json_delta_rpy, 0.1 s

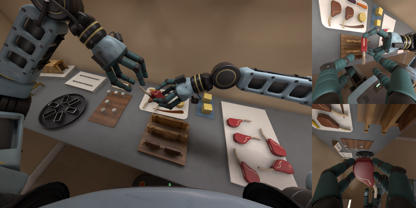R 410 -16 221, 14 81 -57, -99 15 -3, 36, tips 18 -28 131, 19 25 131, -19 29 131, -19 -28 131. L 390 64 314, -10 -56 -82, -14 -81 57, 41, tips 19 29 131, 19 -28 131, -19 -29 131, -19 29 131. Base. Head 0 52. Camera 129 0 530, 62 0 -79, 0 -100 0

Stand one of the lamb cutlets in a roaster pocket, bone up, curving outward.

{"right": {"position": {"x": 0.0, "y": 0.6, "z": -0.4}, "grip": 0.19}}
